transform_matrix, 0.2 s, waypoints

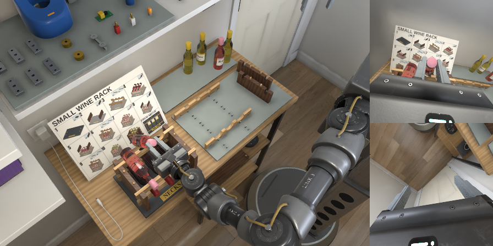R 432 -420 291, 0 0 -100, 68 74 0, 110. L 542 561 277, 97 -18 -14, -18 -98 0, 24. Base. Camera 135 903 1216, 34 -42 -84, -78 -62 0
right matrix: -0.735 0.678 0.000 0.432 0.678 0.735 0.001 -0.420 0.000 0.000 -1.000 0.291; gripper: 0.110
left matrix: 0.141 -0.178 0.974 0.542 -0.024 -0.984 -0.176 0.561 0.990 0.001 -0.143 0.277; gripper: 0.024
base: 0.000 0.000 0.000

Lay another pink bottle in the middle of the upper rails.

right matrix: -0.735 0.678 0.000 0.431 0.678 0.735 0.001 -0.420 0.001 0.001 -1.000 0.291
left matrix: 0.163 -0.178 0.971 0.526 -0.029 -0.984 -0.175 0.564 0.986 0.000 -0.166 0.269; gripper: 0.000
